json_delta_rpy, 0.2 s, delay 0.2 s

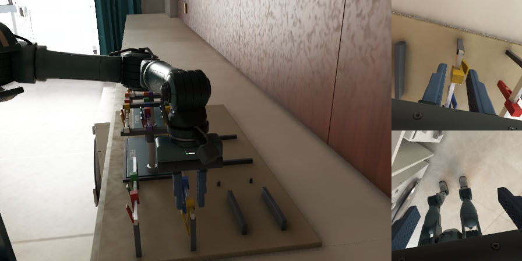R 395 -133 258, 0 0 -100, 0 -100 0, 110. L 519 290 104, -1 1 -100, -72 -70 0, 29. Base. Camera 878 -189 481, -54 75 -37, 82 58 -2

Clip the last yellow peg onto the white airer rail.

{"left": {"grip": 0.00}}
